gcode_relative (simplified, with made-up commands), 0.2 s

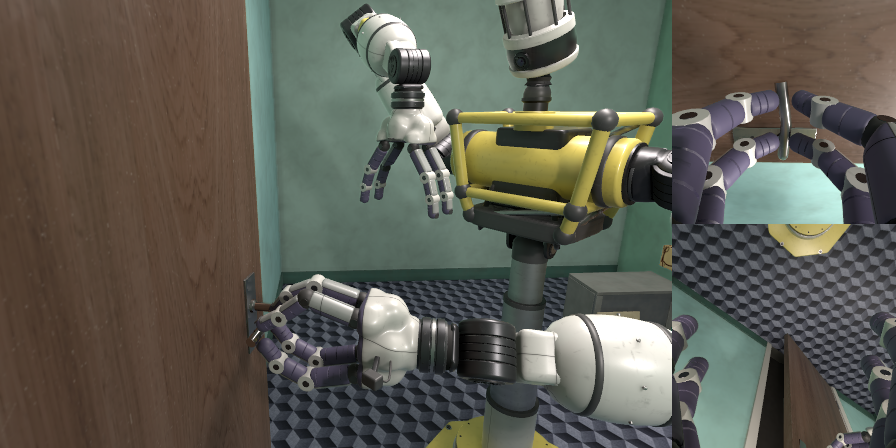R 449 -129 1133, 0 0 -100, -8 100 0, 202, tips 29 -117 235, 29 116 235, -29 116 235, -29 -116 235. L 957 74 1021, 64 -77 0, 0 0 100, 14, tips 29 21 232, 29 -19 231, -29 -18 231, -29 19 231. Camera 1255 643 1377, -58 -77 -27, -80 60 -1

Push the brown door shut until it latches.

T1 G91 G1 X0.0 Y-0.1 Z0.0
T2 G91 G1 X12.9 Y-15.9 Z0.4 A0.0 B0.0 C0.0 S30.1
T2 M100 (thumb) 0.0 1.9 0.0
T2 M100 (index) 0.0 -2.0 0.4
T2 M100 (middle) 0.0 -2.4 0.3
T2 M100 (ring) 0.0 1.9 0.3
